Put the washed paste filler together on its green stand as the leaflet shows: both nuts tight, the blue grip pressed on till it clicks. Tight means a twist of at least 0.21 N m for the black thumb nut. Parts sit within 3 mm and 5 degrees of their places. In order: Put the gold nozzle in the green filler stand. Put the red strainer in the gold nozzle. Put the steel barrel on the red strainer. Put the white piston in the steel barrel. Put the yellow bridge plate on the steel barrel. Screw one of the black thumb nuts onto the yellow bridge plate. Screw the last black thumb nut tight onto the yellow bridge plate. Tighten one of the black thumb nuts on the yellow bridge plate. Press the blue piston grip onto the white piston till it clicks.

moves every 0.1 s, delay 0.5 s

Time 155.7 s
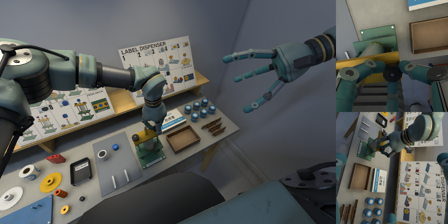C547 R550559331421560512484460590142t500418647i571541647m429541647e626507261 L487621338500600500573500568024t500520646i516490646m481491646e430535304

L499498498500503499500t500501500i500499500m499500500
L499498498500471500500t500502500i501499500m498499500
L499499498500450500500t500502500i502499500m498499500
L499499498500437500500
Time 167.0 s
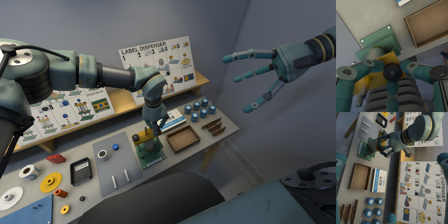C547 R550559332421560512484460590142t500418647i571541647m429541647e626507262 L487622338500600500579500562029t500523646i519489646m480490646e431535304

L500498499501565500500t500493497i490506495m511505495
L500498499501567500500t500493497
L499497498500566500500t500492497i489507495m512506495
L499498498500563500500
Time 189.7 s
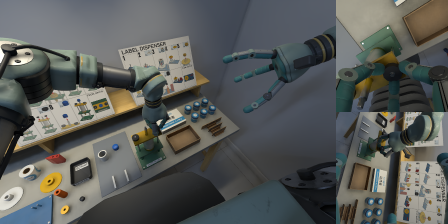C547 R550559331421560512484460590142t500418647i571541647m429541647e626507261 L487622338500600500588500547025t500521646i514486645m480493645e431535304

hold
Lt500501501i503499501m499498501
Lt500502501i505500501m499497501
Lt500503501i506500502m498496502
hold
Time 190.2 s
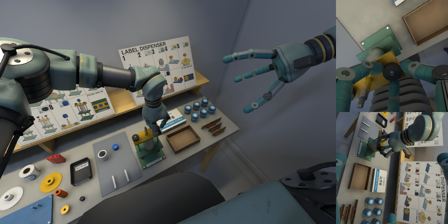C547 R550559332421560512484460590142t500418647i571541647m429541647e626507262 L487622338500600500589500546031t500524645i517486644m478491645e431535304

Li503500501m499497501
L499499499500492500500
L499499499501474500500t500501500
L500499498501457500500
L500499498501447500500
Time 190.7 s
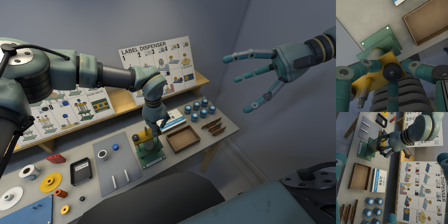C547 R550559331421560512484460590142t500418647i571541647m429541647e626507262 L487622338500600500589500546036t500526646i522486646m477488646e431535304

L499498498500453500500
L499498499500470500500
hold
hold
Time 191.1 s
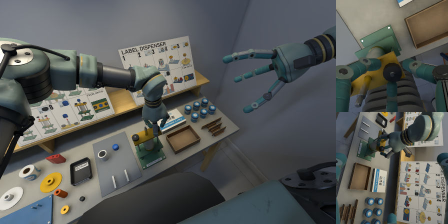C547 R550559331421560512484460590142t500418647i571541647m429541647e626507262 L487622338500600500580500560039t500528646i524486646m476486647e431535304

hold
hold
L499499498500501500500t500496500i497502500m504502500
L499499498500502500500t500492500i493504500m507504500
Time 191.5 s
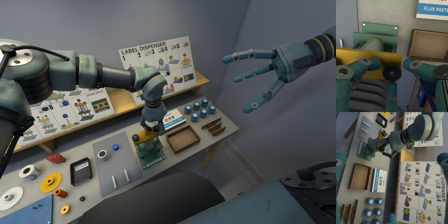C547 R550559331421560512484460590142t500418647i571541647m429541647e626507262 L487622338500600500542500591039t500528646i524486646m476486647e430535304

Lt500496500i497502500m503502500
Lt500493498i490506496m510506496
Lt500485493i480512489m521512488
L499499498500501500500t500482492i477513487m524514486
L499499498500505500500t500483492i479512488
L500498499500510500500m522512487
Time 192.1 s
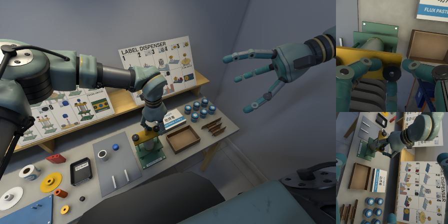C547 R550559331421560512484460590142t500418647i571541647m429541647e626507262 L487622338500600500542500591034t500525646i522487646m479487647e431535304

L500498499500514500500
L500498498500515500500t500481491i478514486m526513485
L500498498500515500500t500479489i476517483m529514481
L500498498500515500500t500477487i474519480m533514478
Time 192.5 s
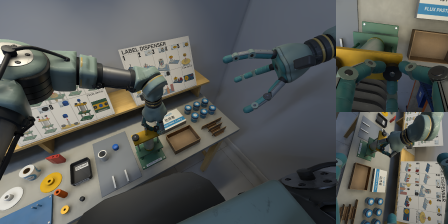C547 R550559331421560512484460590142t500418647i571541647m429541647e626507262 L487622338500600500543500590023t500520645i516490645m483490646e431535304

L500498498500512500500i475520481
L500498498501510499500i476521481m534512478
L500498497501507500500i477522481m535511478
L499498498500498500500
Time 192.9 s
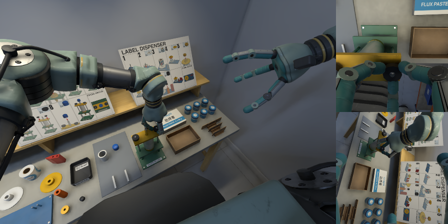C547 R550559331421560512484460590142t500418647i571541647m429541647e626507262 L487622338500600500554500584023t500520645i515489645m481492646e431535304

Li478524481m536510478
hold
hold
Li477525480m535509478
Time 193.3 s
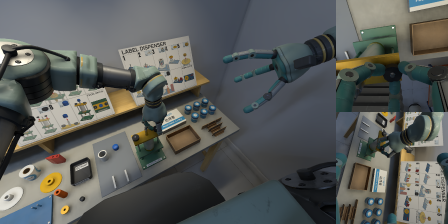C547 R550559331421560512484460590142t500418647i571541647m429541647e626507261 L487622338500600500566500575023t500519645i513487644m480494646e431535304

L499499499500502500500
L499499499500505500500
L499499498501508500500t499477487i478526480m536508478
L499498498501510500500
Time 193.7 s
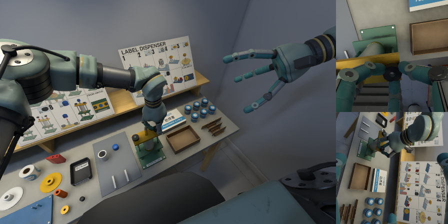C547 R550559331421560512484460590142t500418647i571541647m429541647e626507261 L486622338500600500564500577023t500520645i514488645m481493646e431535304

L499498499501510500500
L498499500500508500500t499477487i478528479m535506479
L498499500500506500500
L498499500500505500500t499477487m535505478
L498499500500505500500
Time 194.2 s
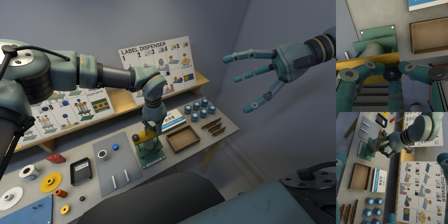C547 R550559332421560512484460590142t500418647i571541647m429541647e626507262 L487622338500600500567500574023t500520645i514488645m481493646e431535304

Lt499477487i479530478m536504478
L498498500500504500500
L498498500501504500500
L498499500501505500500
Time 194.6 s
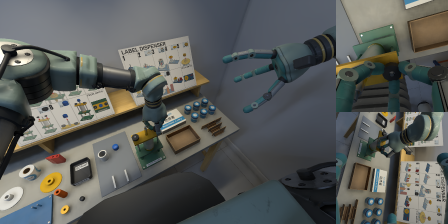C547 R550559332421560512484460590142t500418647i571541647m429541647e625507262 L487622338500600500573500568023t500520645i515487645m482494645e430535304

L499499500501505500500t499476487i479530478m528513481
L500499500500504500500t499475486m514519488
L501499494498504500500t499476486i479512486m500516497
L499498493499504500500t500479489i480496492m498511501
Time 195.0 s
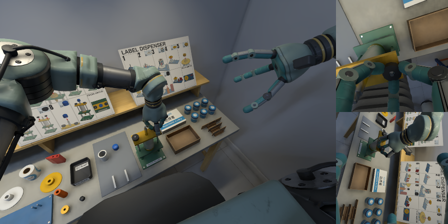C547 R550559332421560512484460590142t500418647i571541647m429541647e625507262 L487622338500600500576500565023t500520645i515488645m483493645e431535304

L498498492500506500500m501510499
L498498492500508500500i479497492
L498499492499510500500t500481491i482496495m502508499
L498500492499510500500t500485494i487493499m496505503
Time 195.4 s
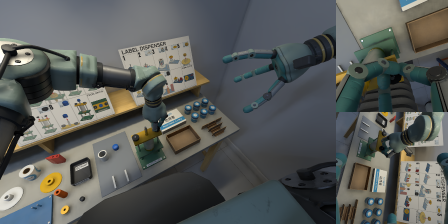C547 R550559332421560512484460590142t500418647i571541647m429541647e626507261 L487622339500600501579499561012t500515643i509511636m511495630e431535303

L498500492498510500500t500489496i492490501m493503505
L498501492498510500500t500491496i495489502m490501506
L498502492498510501500t500493497i497488503m489500507
L498502491499511501500t500494497i498487504m488500507
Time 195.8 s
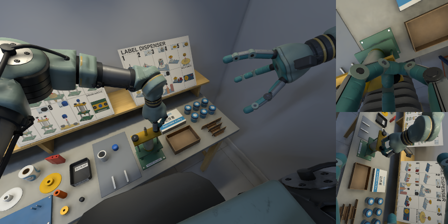C547 R550559331421560512484460590142t500418647i571541647m429541647e625506260 L486622339500600502583499556008t500514645i508510638m508497635e430534303

L498503491499511501500t500495498i499487504m487499508
L498503491498510500500t500495498
L498503491498510500500t500495498i500488504m487499508
L498503492498510500500t500495498m486499508
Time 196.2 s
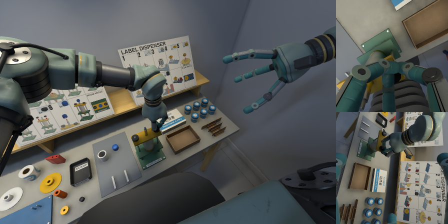C547 R550559331421560512484460590142t500418647i571541647m429541647e625506260 L486621339500600501589499546007t500515647i508509640m506497637e430534303

L498504492498510501500t500495498i499489503
L498505493498510501500t500495498i498491502
L498505492498510501500t500495498m487498507
L499505492498510500500t500495498
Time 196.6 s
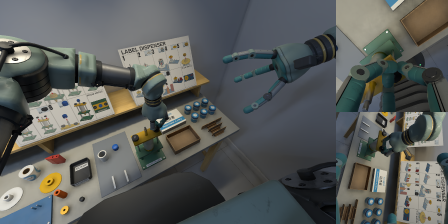C547 R550559331421560512484460590142t500418647i571541647m429541647e625506261 L486621339500600502594499534007t500516648i510507642m505496638e431534303

L499505492498510500500i496495500
L499505492498510500500t500495498
L499505492498511500500m488498507
L499505492498511500500
